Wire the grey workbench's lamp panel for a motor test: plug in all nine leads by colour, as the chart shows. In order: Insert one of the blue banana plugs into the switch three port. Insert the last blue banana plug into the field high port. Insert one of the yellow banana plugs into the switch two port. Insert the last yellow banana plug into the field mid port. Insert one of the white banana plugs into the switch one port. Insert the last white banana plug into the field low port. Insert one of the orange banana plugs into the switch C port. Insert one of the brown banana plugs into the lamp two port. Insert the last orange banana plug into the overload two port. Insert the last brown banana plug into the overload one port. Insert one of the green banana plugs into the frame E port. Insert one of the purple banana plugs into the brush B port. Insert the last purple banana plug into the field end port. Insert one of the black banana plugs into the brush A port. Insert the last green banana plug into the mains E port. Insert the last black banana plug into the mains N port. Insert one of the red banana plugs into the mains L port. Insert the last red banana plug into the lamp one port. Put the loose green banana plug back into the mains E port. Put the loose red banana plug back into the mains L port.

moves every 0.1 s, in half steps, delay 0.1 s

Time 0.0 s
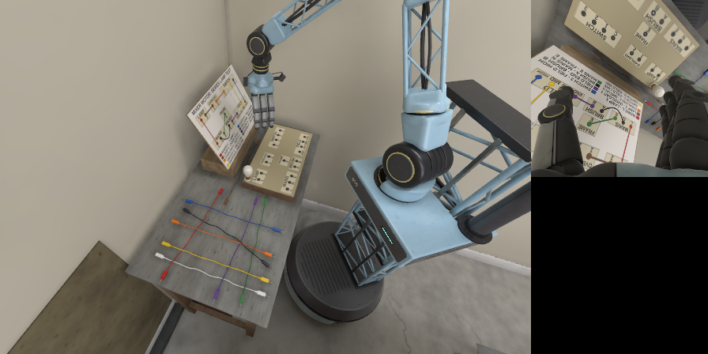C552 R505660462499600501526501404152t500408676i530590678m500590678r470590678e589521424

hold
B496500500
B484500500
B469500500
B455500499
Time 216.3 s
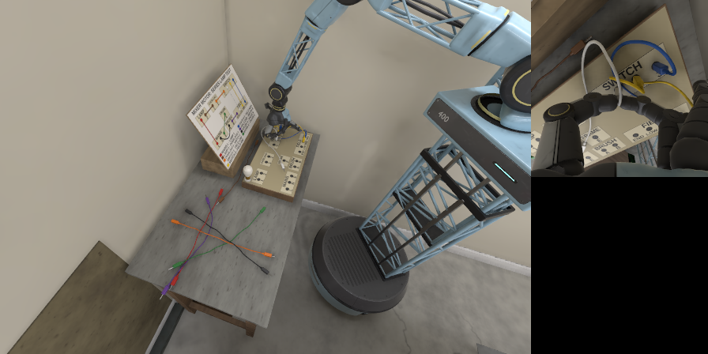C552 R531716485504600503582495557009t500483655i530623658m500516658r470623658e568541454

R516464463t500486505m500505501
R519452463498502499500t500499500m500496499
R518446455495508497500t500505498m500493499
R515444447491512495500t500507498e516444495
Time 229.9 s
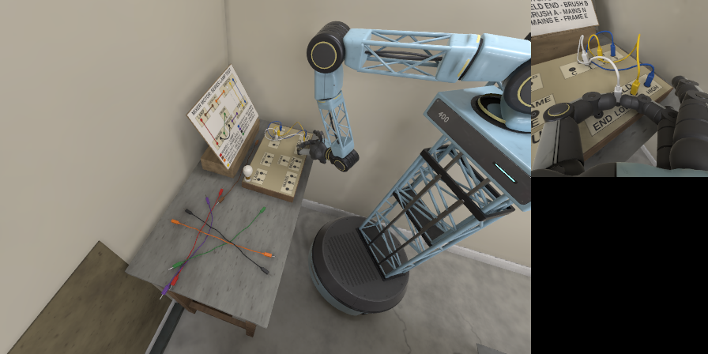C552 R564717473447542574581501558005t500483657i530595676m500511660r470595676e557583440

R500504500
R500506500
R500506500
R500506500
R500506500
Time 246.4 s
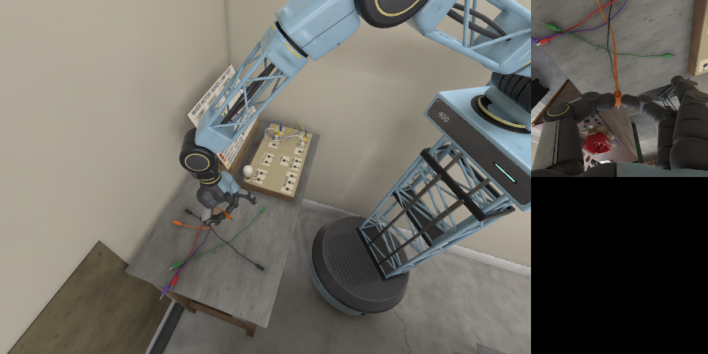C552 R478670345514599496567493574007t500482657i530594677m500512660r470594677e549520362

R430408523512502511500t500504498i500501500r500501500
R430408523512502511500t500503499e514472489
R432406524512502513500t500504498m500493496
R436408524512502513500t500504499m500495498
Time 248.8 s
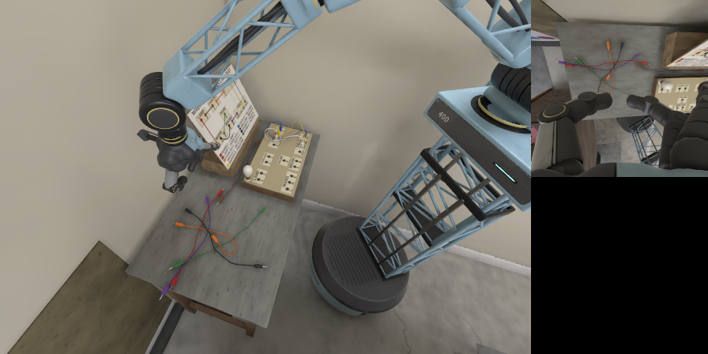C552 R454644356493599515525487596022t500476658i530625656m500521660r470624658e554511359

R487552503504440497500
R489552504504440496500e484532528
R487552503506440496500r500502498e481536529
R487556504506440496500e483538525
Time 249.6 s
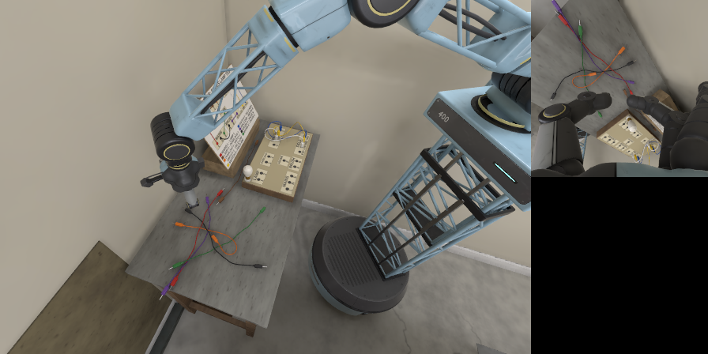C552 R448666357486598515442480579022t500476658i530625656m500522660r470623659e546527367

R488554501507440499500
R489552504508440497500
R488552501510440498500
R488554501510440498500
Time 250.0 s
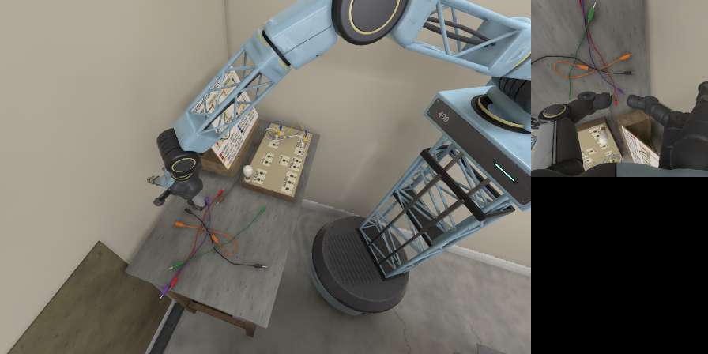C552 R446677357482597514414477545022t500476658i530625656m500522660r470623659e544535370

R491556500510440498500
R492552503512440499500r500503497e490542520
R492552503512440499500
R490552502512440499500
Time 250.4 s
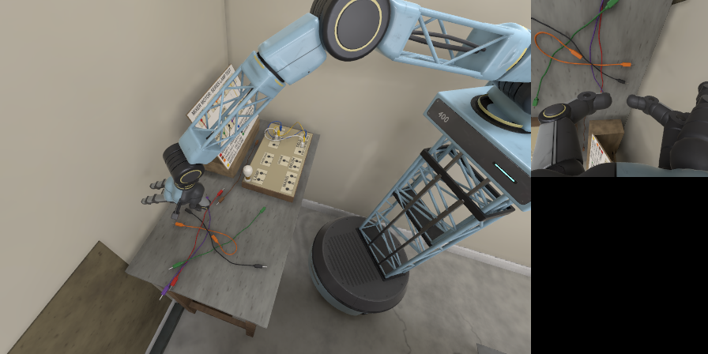C552 R444688357477596514403477503022t500476658i530625656m500522660r470623659e542544373

R485552504513442500500
R479550505513442502500
R477550506514442503500
R473548509514442503500
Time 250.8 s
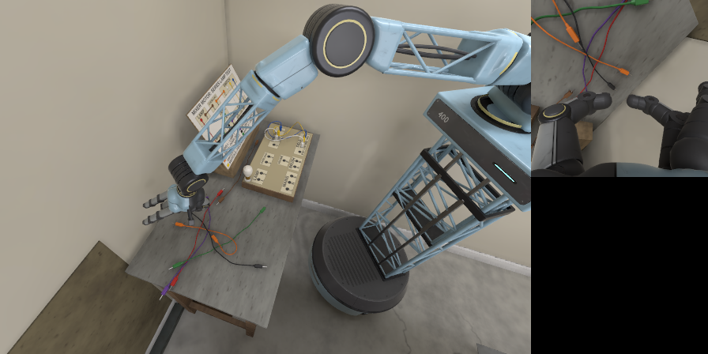C552 R440699358471595512411478461022t500476658i530625656m500522660r470622659e540554376

R472550506516442504500
R470548507518442505500
R471550508519442503500
R473548509521444504500
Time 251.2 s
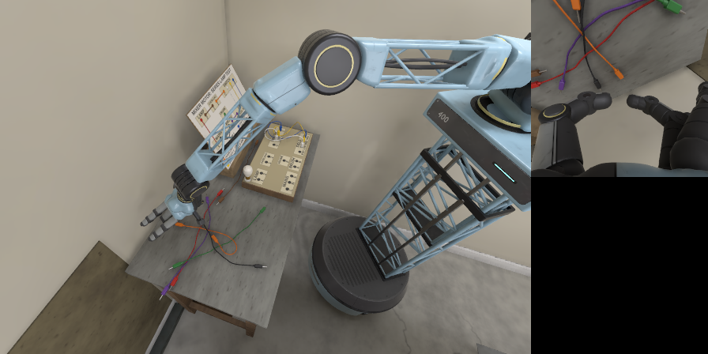C552 R433709359465593511435484425022t500476658i530625656m500522660r470622659e540567378

R476550508520444505500
R479548505519448507500e504554506
R484544505515458505500
R487536504512472504500
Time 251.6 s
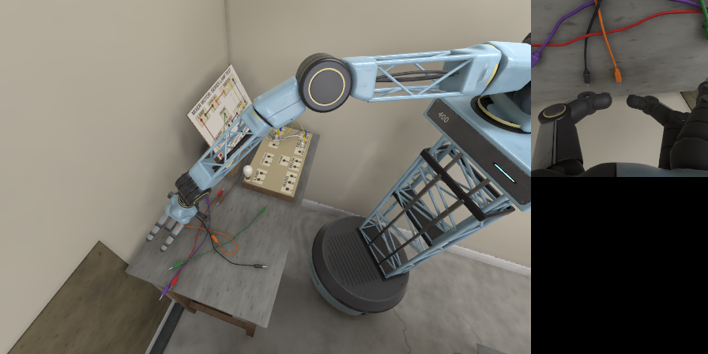C552 R429718360459591509467494406022t500476658i530625656m500522660r470622659e541579379

R493526501507484504500
R496516498
hold
hold
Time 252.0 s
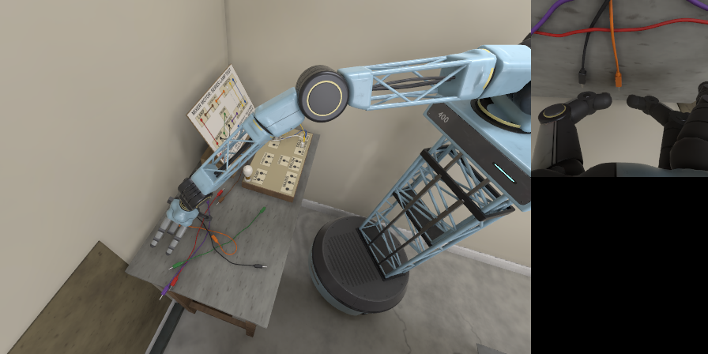C552 R428722360456590509473497404022t500476658i530625656m500522660r470622659e541584379

hold
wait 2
R502510501500496500500
R502524501500490500500
R504540502500484500500
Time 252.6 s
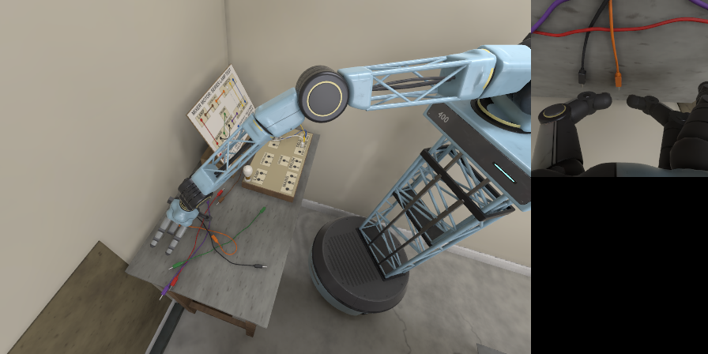C552 R428723360456590508475497403022t500476658i530625656m500522660r470622659e542585379

R502546501500484500500
R499540502499488502500
R500532500
R500520500499496502500
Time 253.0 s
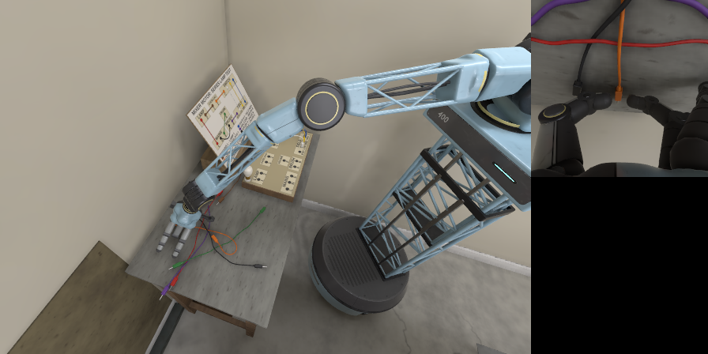C552 R428732360456590504484497401022t500476658i530625656m500522660r470622659e544595381

R501512498500498500500i500499501
R503510499
hold
Ri500497503
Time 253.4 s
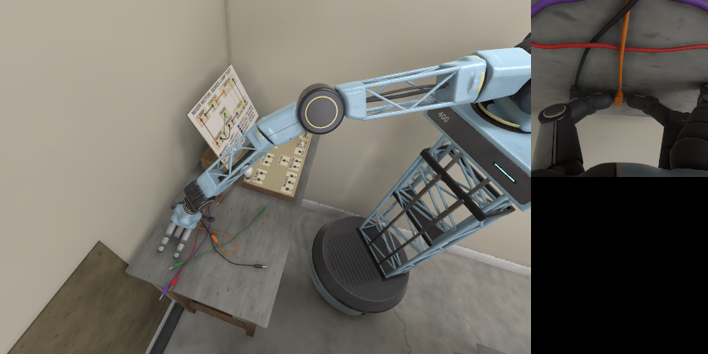C552 R428733361455589503485496401022t500476658i530627655m500522660r470622659e544596382

hold
Ri500496504
hold
Ri500496504
hold
Rt500501500i500497503m500498500r500502498
R503510499500500500500t500504500i500498501m500495500
R503510499497500501500i500499501
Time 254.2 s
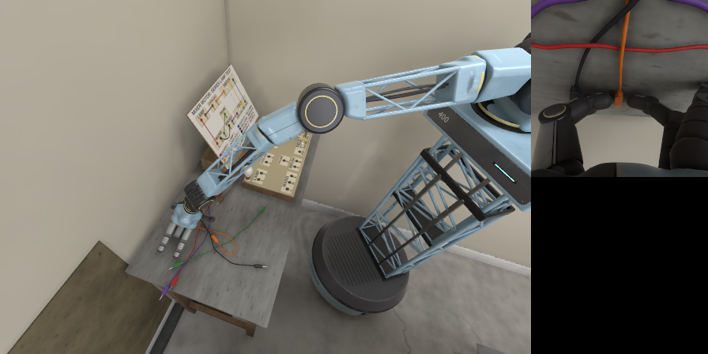C552 R428733360455589502485495401021t500476657i530626656m500521660r470622660e544596383

Rt500504500m500495500r500503497
Rt500503501m500495500
Rm500495500
Rt500503501m500495500
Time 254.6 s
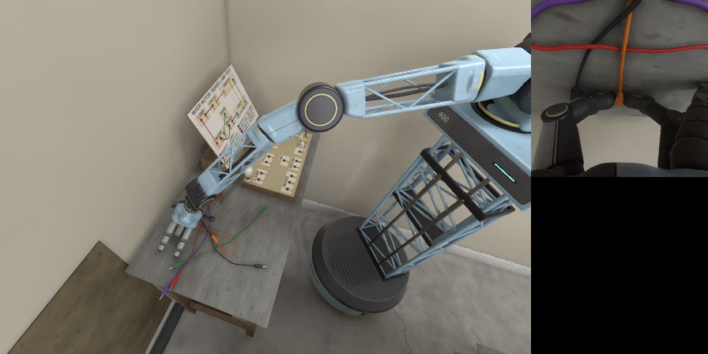C552 R428733361455589501485493401011t500480657i530625657m500515660r470621660e544596383

Rt500500501m500499500
Rt500501499i500498501m500496497r500503498
Rt500504498i500495505m500491495r500499501
Rt500507497i500492507m500487493r500494504
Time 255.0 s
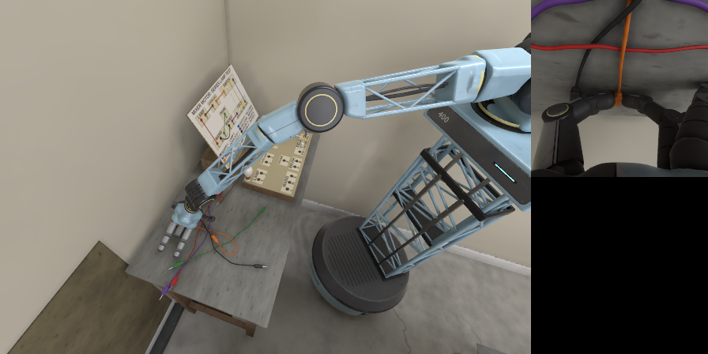C552 R428733361455589501485494401009t500481657i530625656m500513660r470622660e544596383

Ri500493506m500489494r500492506
Rt500508497i500493506m500489494r500492506
R503504499i500493506r500492505
R503496499i500493506m500488494r500492505
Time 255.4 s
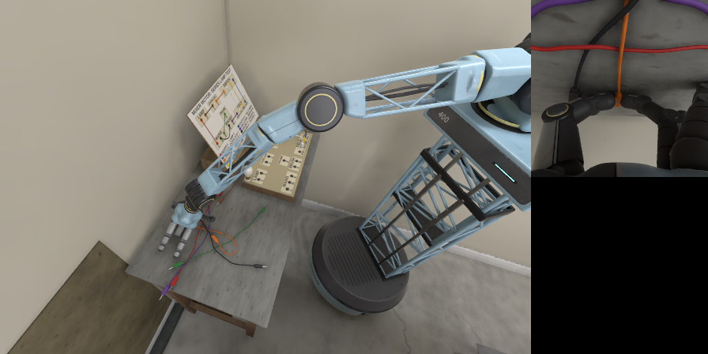C552 R428733360455589500485493401006t500482656i530623658m500511659r470614666e544596384

R502480501i500493506r500492505
R500464500i500492506r500492505
R499454502i500492506r500492505
R500456500t500505498i500492506m500492496r500492504
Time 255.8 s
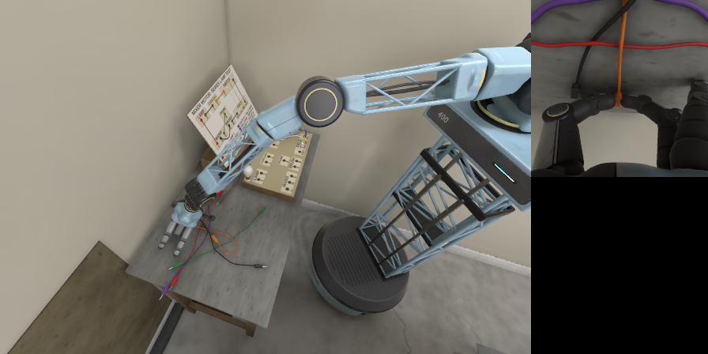C552 R428728360455589501485493401006t500482657i530615665m500511659r470604672e542588384

R500470500t500503499i500492505m500495498r500494503
Ri500492505r500496502
Ri500495503r500496502
Ri500494503r500497501
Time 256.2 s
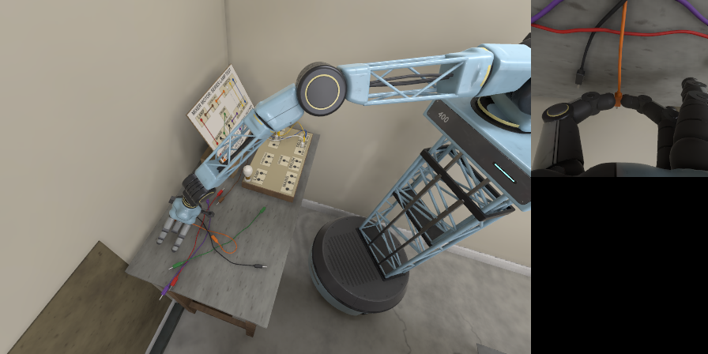C552 R428724360455589501485494401007t500482657i530606671m500512660r470597676e541584384

hold
hold
R498492499501500503500i500495502
R495482497502500505500
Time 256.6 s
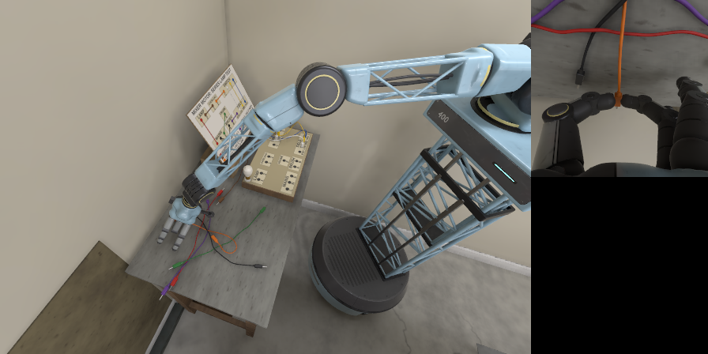C552 R428723360455589501485494401007t500481657i530601674m500512660r470594677e541583384

R492464494503500513500i500495502e492450471
R493456492504498515500e492434449
R493454492504498515500m500494497
R493460492502500514500t500505498m500493496
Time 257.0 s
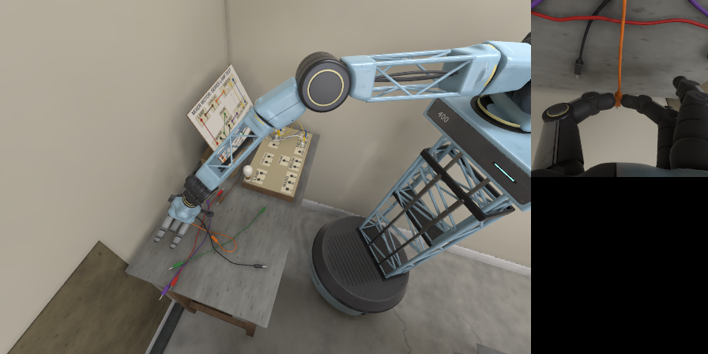C552 R427717359448585501487494401007t500481657i530596676m500512660r470594676e540572374

R495470493501500512500t500506497m500491495
R496476496503500508500m500490495
R496476498503500508500t500507497m500489494
R495474497503500508500t500508496m500488493
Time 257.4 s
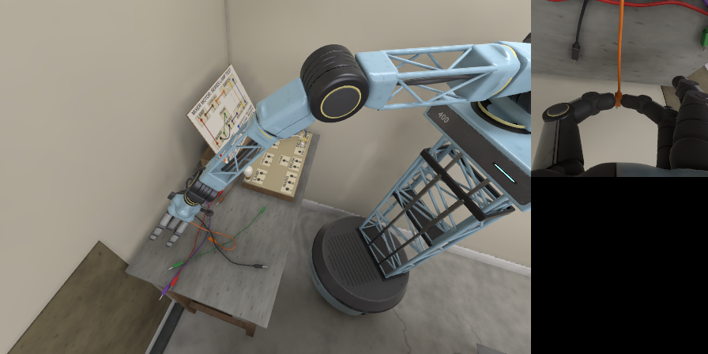C552 R426711358442581501488493401006t500482657i530595676m500511660r470594676e542567354

R495472493503500508500
R492466494503500513500t500508496m500487493
R489458495504500515500
R488446489504498518500e536522397
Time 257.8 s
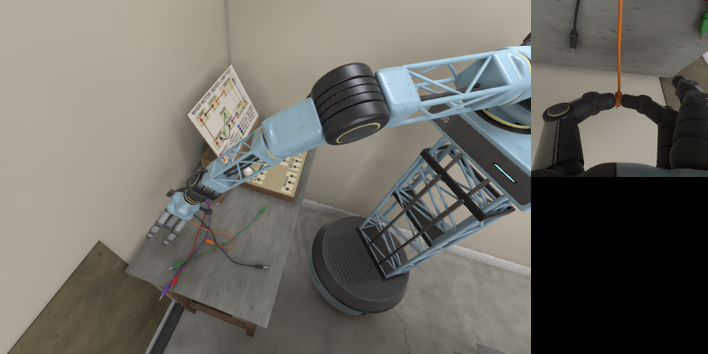C552 R425704357436577501489492401006t500482657i530595676m500511660r470594676e548569335

R487436487505498521500e537514409
R487428487505500521500
R486422484504500518500
R487420482504498515500
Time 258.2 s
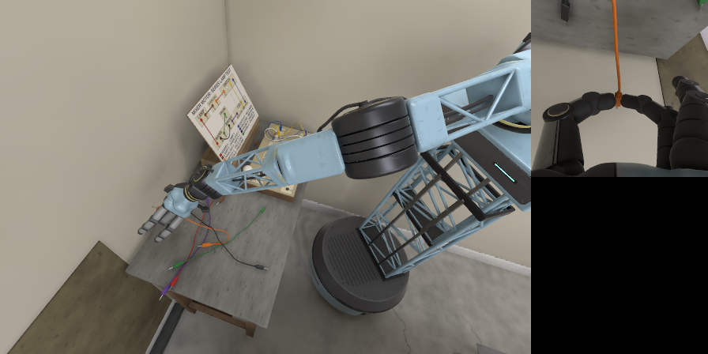C552 R422690355427568502491493401006t500482657i530595676m500511660r470594676e555568320

R488418483503498513500
R488418483502498510500
R489418481501498507500i500499501m500489494
R489416481501498507500t500505498m500493497
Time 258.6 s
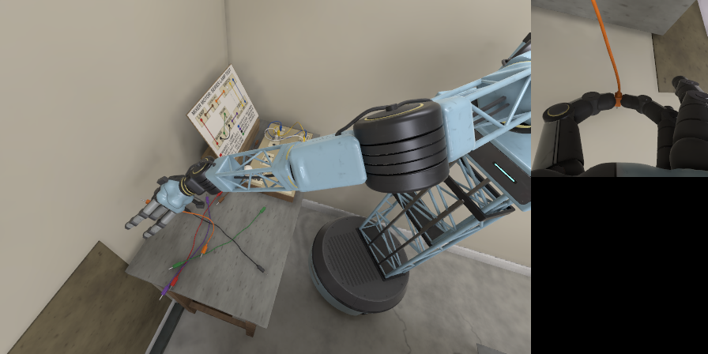C552 R419673351422562501493493401006t500482657i530595676m500511660r470594676e559560313

R491416482501498507500t500504499m500494498
R493416483502498505500t500504498i500499500
R496414485
R500414491e514424498
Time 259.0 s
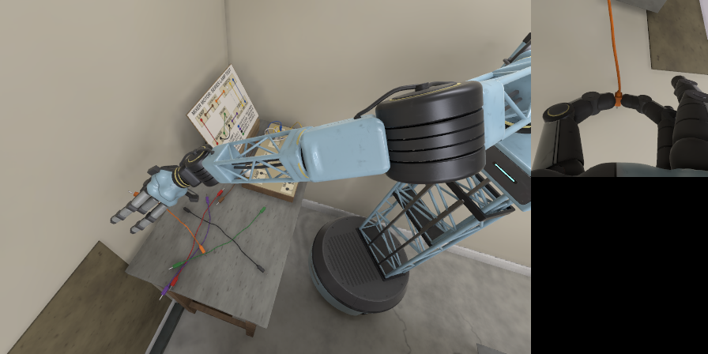C552 R418656347419559500495493400007t500482658i530594677m500512661r470594676e561548310

R506414496499502497500m500493496e512410511
R509412496499504493500i500501500e510398525
R509410496499504493500e511386539
R508414497499504493500t500506497m500491496e511390548
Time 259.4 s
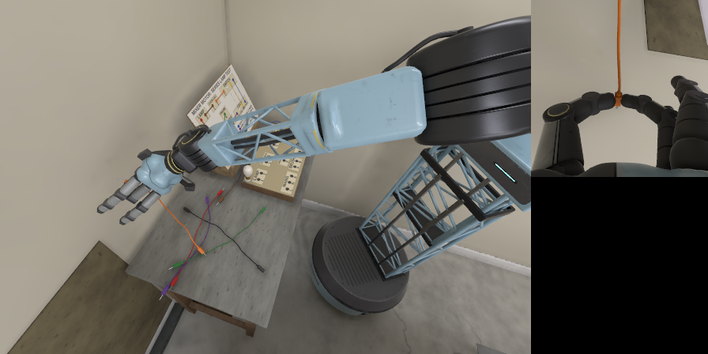C552 R419638346420561501493493400007t500482658i530594676m500512661r470594676e564529314

R510424498499504493500m500490495
R508440497499502493500t500507496m500489494
R505456498t500508495m500488493
R502476501499502497500t500509495m500487492
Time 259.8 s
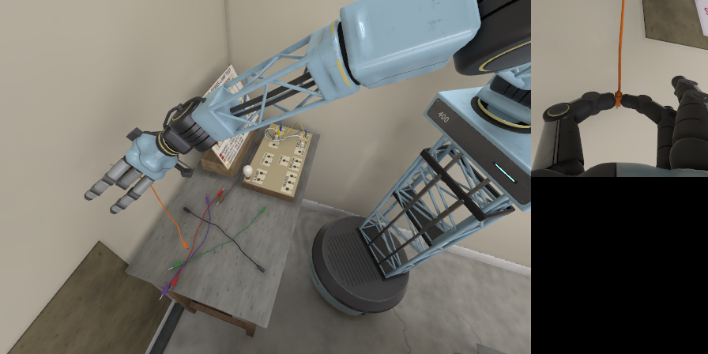C552 R421624345423563503491493401006t500482658i530595677m500512660r470594676e566512323

R500492500t500507496m500489494
Rt500505498i500499500m500493497
Rt500504498m500494497
R502500501
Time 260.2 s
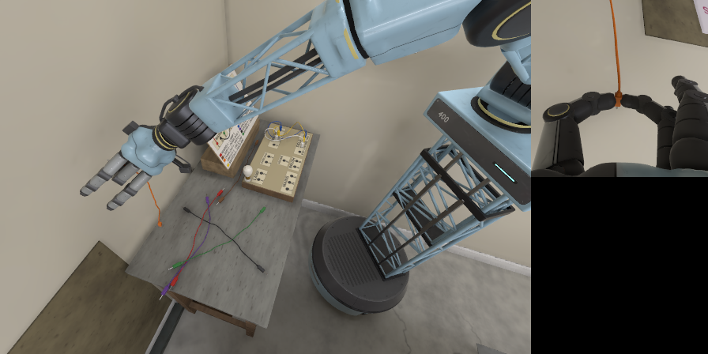C552 R421622345423564503490493401006t500482657i530594677m500512661r470594676e566511324

hold
Ri500501500
hold
hold
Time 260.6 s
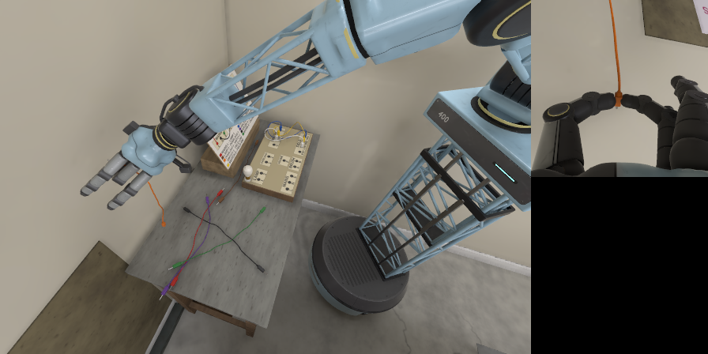C552 R421622345423564503490493401007t500482658i530594676m500512661r470594676e566511324

hold
hold
hold
hold
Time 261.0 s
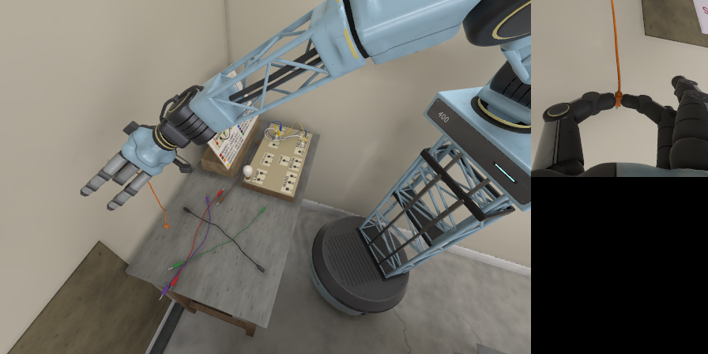C552 R421622345423564503490493401007t500482658i530595677m500512661r470594676e566511324

hold
hold
hold
hold
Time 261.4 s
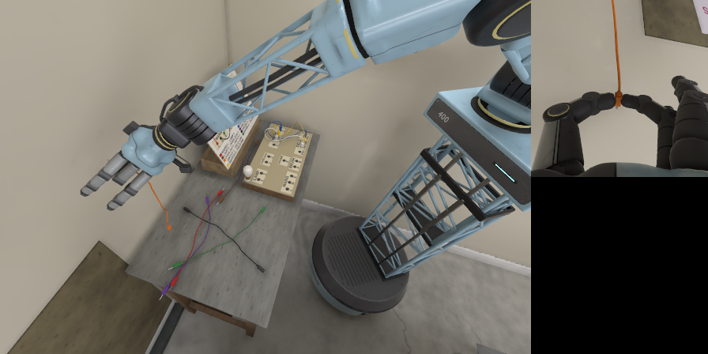C552 R421622345423564503490493401007t500482658i530595677m500512661r470594676e566511324

hold
hold
hold
hold
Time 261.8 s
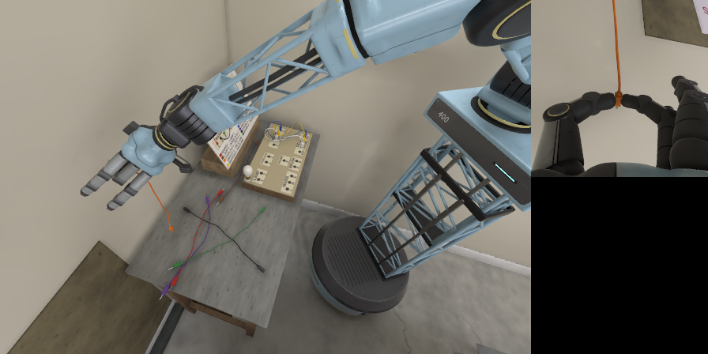C552 R421622345423564503490493401007t500482658i530595677m500512661r470594676e566511324

hold
hold
hold
hold
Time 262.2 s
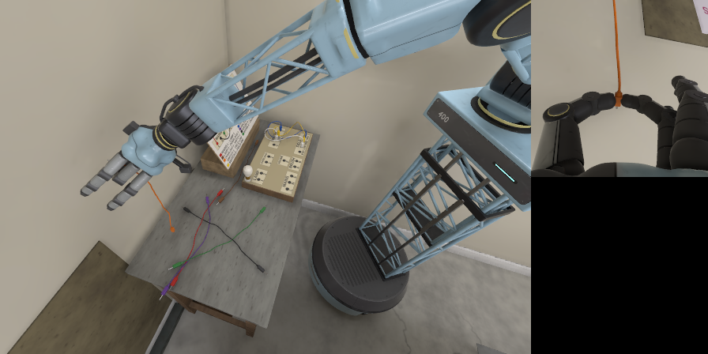C552 R421622345423564503490493401007t500482658i530595677m500512661r470594676e566511324

hold
hold
hold
hold
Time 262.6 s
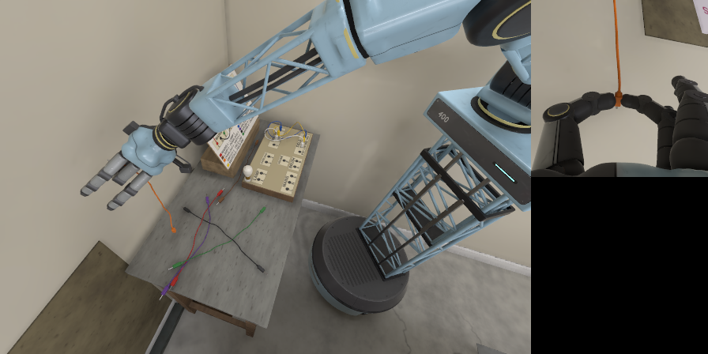C552 R421622345423564503490493401007t500482658i530595677m500512661r470594676e566511324

hold
hold
hold
hold
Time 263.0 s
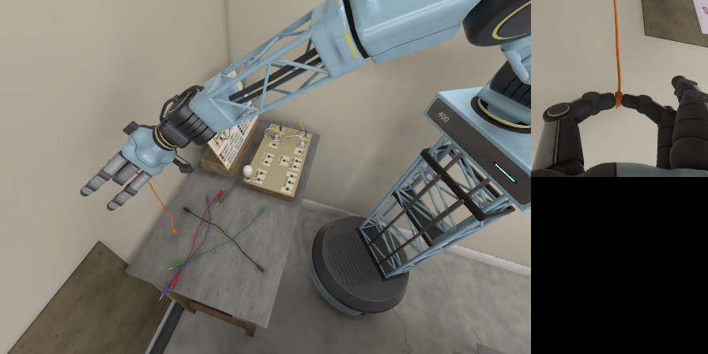C552 R421622345423564503490493401007t500482658i530595677m500512661r470594676e566511324

hold
hold
hold
hold
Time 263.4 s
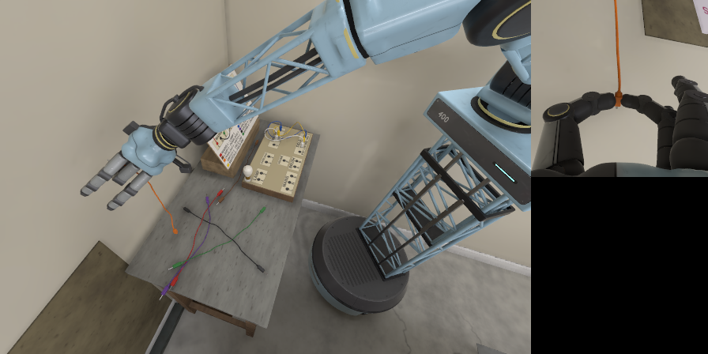C552 R421622345423564503490493401007t500482658i530595677m500512661r470594676e566511324

hold
hold
hold
hold
